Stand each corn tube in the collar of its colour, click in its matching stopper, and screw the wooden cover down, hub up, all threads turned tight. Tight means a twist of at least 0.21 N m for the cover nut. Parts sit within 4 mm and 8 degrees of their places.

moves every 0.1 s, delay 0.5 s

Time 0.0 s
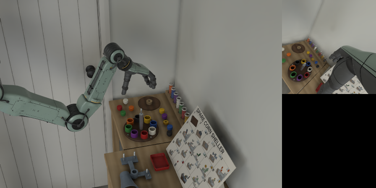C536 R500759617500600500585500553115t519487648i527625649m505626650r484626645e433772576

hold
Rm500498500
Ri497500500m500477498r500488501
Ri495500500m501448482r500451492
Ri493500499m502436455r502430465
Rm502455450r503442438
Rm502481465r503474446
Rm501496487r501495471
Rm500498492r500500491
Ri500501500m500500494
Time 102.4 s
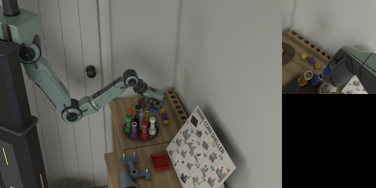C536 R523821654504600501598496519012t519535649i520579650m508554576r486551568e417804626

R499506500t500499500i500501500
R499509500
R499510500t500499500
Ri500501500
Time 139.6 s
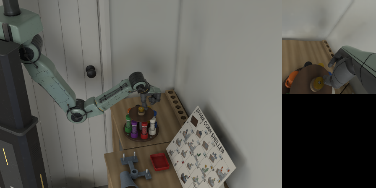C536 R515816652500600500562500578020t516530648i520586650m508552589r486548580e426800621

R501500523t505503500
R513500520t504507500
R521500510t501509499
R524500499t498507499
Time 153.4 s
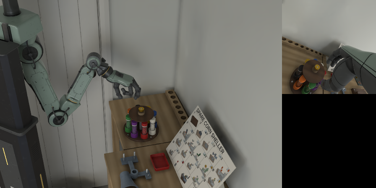C536 R489793646517598498598483487060t519517648i531596650m508595650r486548580e399809626

R513511503500483504500i500495500m500497500
R513510502500482504500t500503500
R513510502499482503500
R513511503499483503500t501513498i499493499m500494499r500500498
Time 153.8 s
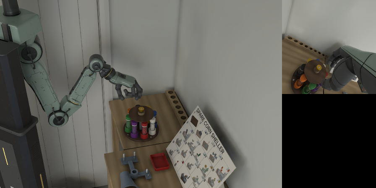C536 R492796646514599499599486504050t519521648i531591650m508589650r486548580e402808624

R513511503499483503500t500501500i499500500m500500501r501500500
R513511502499483503500t500507499i500497499m500497499r500500499
R512511502500484503500t499495501i501504500m500503500r500500501
R509513502500488503500m500502500
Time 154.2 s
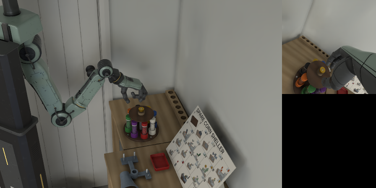C536 R498800648508600501595492531042t519525648i531586650m508586649r486548580e408807623

R506516502500493502500i500503501
R503519501
R500519500
R499512500
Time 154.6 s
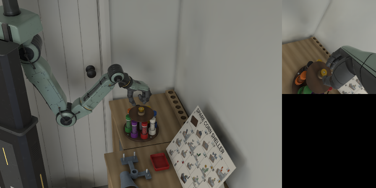C536 R504806649502600500583498555033t520531648i530583649m508583649r487548579e416804621

R500504500
hold
Rt501502500i500497500m500499500
Rt501505500i500494500m500496500
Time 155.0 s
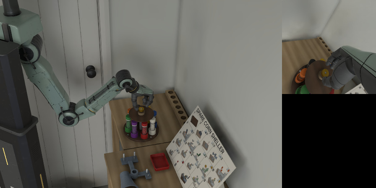C536 R506813649500600500578500563040t519527649i531586650m508585650r487548580e415805621

Ri500494500
Rt500504500i500494500m500496500
Rt500504500i500494500m500496500
R500500500500499500500i500494500m500496500
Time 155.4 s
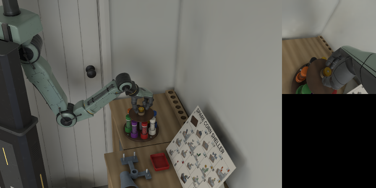C536 R506815649500600500578500563039t519527649i531585650m508585650r487548580e414805621

Rt500504500i500494499m500496500
Rt500499500i500499499m500496500
Rm500496500
Rm500495500
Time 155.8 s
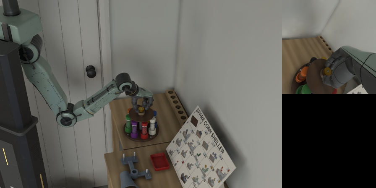C536 R506815649500600500578500563027t520533649i531577650m508580650r487548580e414805621

Rt500508498i499495499m500498499
Rt502521494i498489497m500493496r500500497
Rt503531490i498484495m499487494r500500496
Rt503528491i498486495m499488494
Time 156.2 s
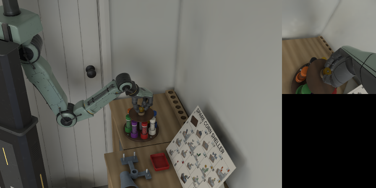C536 R506815649500600501577500563025t520532649i531576650m508575650r487548580e414805621

Ri498485495r500500497
Rr500500497
Rt503523493i498487496m500490496r500500497
Ri497487496r500501497
Rr500501497
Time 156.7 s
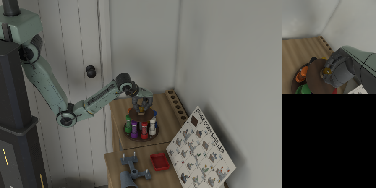C536 R506816649500600501577500563020t519536648i531575650m507574649r487548576e414805621

R500499500500502500500r500501497
R500499500500512500500
R500500500500522500500r500501498
R500500500499526500500t504527491i498486495m500489495r500501498
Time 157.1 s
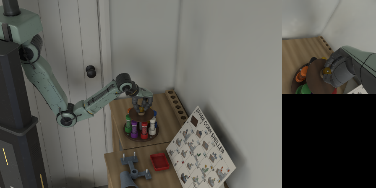C536 R506815649500600501577500563020t519536648i531575650m507574649r487549572e414805621

R500499500499528500500t507530489i498485495m500486494r500501498
R500500500500528500500t509533487i497484494m499483493r500501499
R500500499500527500500m499482492
R500499499499527500500i497487495
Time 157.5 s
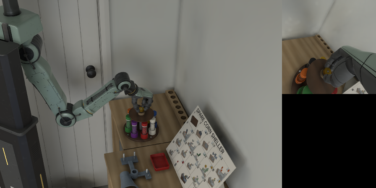C536 R506815650500600501590500544020t516536648i531573650m508575649r487550569e411806622

R501499499499525500500t510531488
R501499498500516500500
Rt514532488i496487495
hold
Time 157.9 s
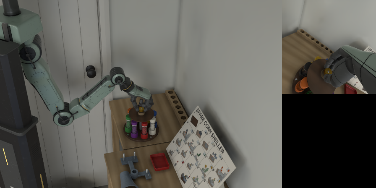C536 R506816650500600501600500509017t516537648i532571649m508576650r487551567e408807625

R500499498499501500500t516532488
hold
Rt518532488
Rt514525492i497490496m499486494
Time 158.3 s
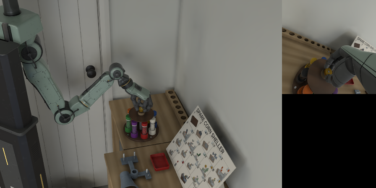C536 R506815650500600501599500485017t512538647i532570649m509576650r487551567e408807627

Rt504509498i499496499m499495498
Rt499500500i500501500m500499500
Rt499500500m500501500
R500499497t500500499
Rt500500499i499500499
R500498500t500499499m500502500
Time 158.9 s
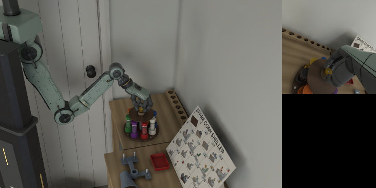C536 R506815650500600500599500485018t513537648i532571649m509577650r487551567e408807627

R499488501t501495500i499505499m500505500r500499502
R498476500500499500500t505492501i499510500m500508500r500498506
R494470499500496497500t505490501i499514501m500510500r500499506
R490469498500493494500t505490501i499513501m500511500r500499507
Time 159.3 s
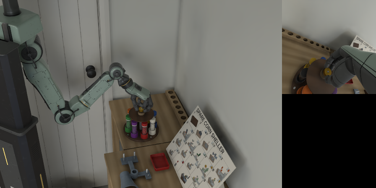C536 R506815649500600500599500484022t512535647i532574650m508578650r487551567e408807627

R486471497499490492500t503490501i500511501m500511500r500499506
R485474496499489491500r500499505
R488480497500491493500t501496500i500504500m500503500
R491486498500494495500
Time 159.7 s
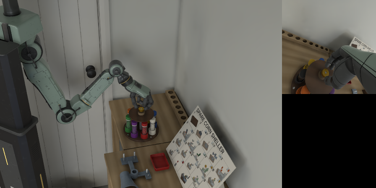C536 R506808649501600500599499485035t515529648i531582649m508584650r487550571e411806628

R496492499500497497500r500500501
R499498500
hold
hold
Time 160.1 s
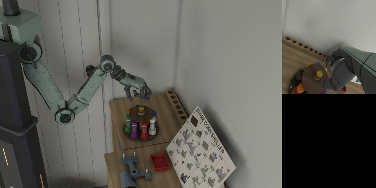C536 R500795648514599500599486500059t519518649i531595650m508596650r487549579e407807626

hold
hold
hold
hold
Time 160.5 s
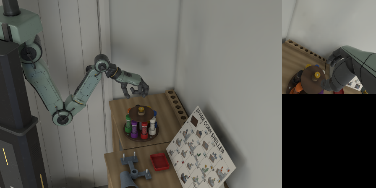C536 R499793648518598501598482504060t519517648i531596650m508596650r487549580e406807626

hold
hold
hold
hold
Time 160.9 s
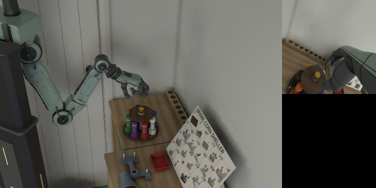C536 R499793648518598501598482504060t519517648i531596650m508596650r487549580e406807626

hold
hold
hold
hold
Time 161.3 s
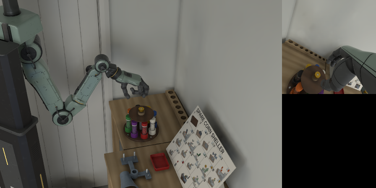C536 R499793648518598501598482504060t519517648i531596650m508596650r487549580e406807626

done
